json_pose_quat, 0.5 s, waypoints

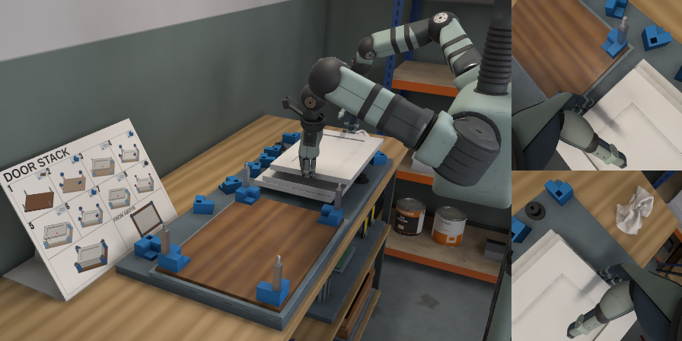R 482 -381 165, 9 73 -68, -7 -67 -74, 81, tips 12 -10 103, 18 91 103, 3 94 104, -11 93 101. L 482 -80 160, 9 -73 -68, 8 -68 73, 81, tips 13 11 103, 18 -91 103, 4 -94 104, -10 -93 101. Base. Camera 29 1211 716, 40 -82 -41, -89 -45 3
{"right": {"position": [0.482, -0.381, 0.165], "rotation": [0.401, -0.914, 0.050, -0.026], "gripper": 0.081, "thumb": [0.012, -0.010, 0.103], "index": [0.018, 0.091, 0.103], "middle": [0.003, 0.094, 0.104], "ring": [-0.011, 0.093, 0.101]}, "left": {"position": [0.482, -0.080, 0.160], "rotation": [0.399, 0.915, 0.053, 0.026], "gripper": 0.081, "thumb": [0.013, 0.011, 0.103], "index": [0.018, -0.091, 0.103], "middle": [0.004, -0.094, 0.104], "ring": [-0.010, -0.093, 0.101]}, "base": [0.000, 0.000, 0.000]}

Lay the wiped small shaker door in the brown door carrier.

{"right": {"position": [0.484, -0.369, 0.192], "rotation": [0.420, -0.906, 0.048, -0.024], "gripper": 0.073, "thumb": [0.012, -0.009, 0.103], "index": [0.017, 0.077, 0.108], "middle": [0.002, 0.070, 0.106], "ring": [-0.011, 0.076, 0.105]}, "left": {"position": [0.481, -0.093, 0.189], "rotation": [0.420, 0.906, 0.051, 0.024], "gripper": 0.073, "thumb": [0.013, 0.010, 0.103], "index": [0.017, -0.077, 0.107], "middle": [0.003, -0.070, 0.106], "ring": [-0.010, -0.076, 0.105]}}
